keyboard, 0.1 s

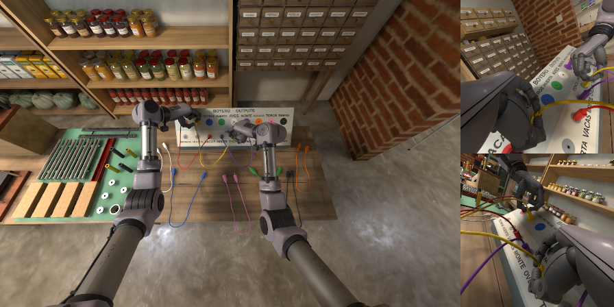R 14 633 405, -40 92 5, -69 -34 64, 0, tips 17 36 108, 21 51 108, 5 44 68, -11 41 61, -27 38 55. L -162 583 459, 41 91 6, -67 34 -66, 1, tips 15 -34 109, 22 -54 107, 5 -45 63, -12 -43 56, -28 -40 51. Base. Head 0 63. Camera 1537, 0 89 45, 100 0 0

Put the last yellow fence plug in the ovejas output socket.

R> thumb 0 -2 2 index 0 1 1 middle 0 0 1 ring 0 0 1 L> a1 x1 thumb -1 2 1 index 0 -1 1
